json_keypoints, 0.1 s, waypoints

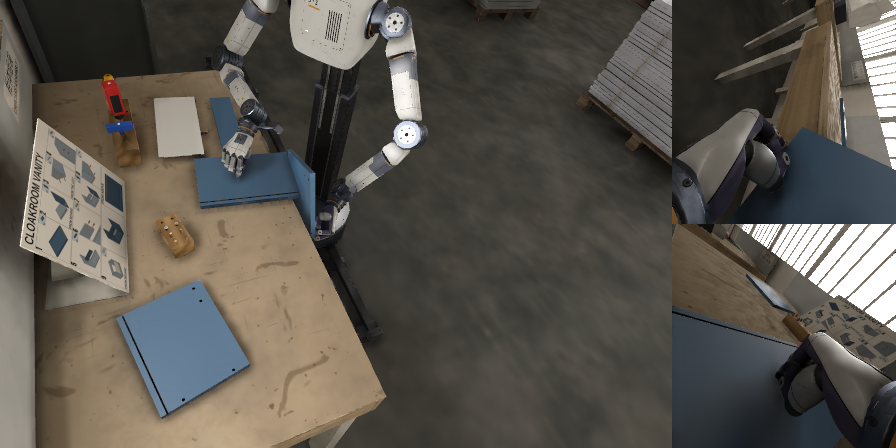R 547 -55 876, 40 8 -91, 90 16 40, 0, tips 21 44 80, 17 47 124, 6 44 75, -10 41 66, -23 39 60. L 565 240 792, 85 -52 10, -49 -69 54, 0, tips 21 -44 80, 17 -50 125, 6 -44 75, -10 -40 66, -22 -39 60. Base. Camera 1385 538 1888, -63 -16 -76, -43 89 16
{"right": {"points": [499.8, -64.9, 985.6, 538.2, -56.8, 871.8, 556.2, -53.6, 879.8], "thumb": [21.2, 43.7, 80.4], "index": [17.4, 46.6, 124.0], "middle": [6.0, 43.9, 74.6], "ring": [-9.8, 40.6, 66.2], "little": [-22.7, 38.9, 59.7]}, "left": {"points": [463.5, 302.7, 779.5, 560.5, 233.5, 797.1, 570.2, 247.3, 786.4], "thumb": [21.0, -44.1, 80.2], "index": [16.8, -50.0, 125.1], "middle": [5.9, -43.6, 74.5], "ring": [-10.0, -40.0, 66.1], "little": [-21.9, -38.5, 59.5]}, "base": [0.0, 0.0, 0.000]}

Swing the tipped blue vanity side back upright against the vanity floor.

{"right": {"points": [502.3, -66.9, 966.4, 537.3, -61.3, 851.3, 555.6, -58.0, 858.7], "thumb": [22.0, 44.5, 80.7], "index": [16.4, 49.6, 124.0], "middle": [5.9, 43.2, 74.6], "ring": [-9.8, 40.1, 66.8], "little": [-22.6, 38.9, 59.6]}, "left": {"points": [462.3, 302.1, 799.4, 558.5, 232.0, 817.5, 568.4, 245.7, 807.0], "thumb": [20.5, -44.1, 80.2], "index": [17.8, -43.0, 122.1], "middle": [5.5, -43.0, 74.5], "ring": [-10.0, -40.0, 65.9], "little": [-21.8, -38.6, 59.5]}, "base": [-0.1, -0.1, 0.000]}
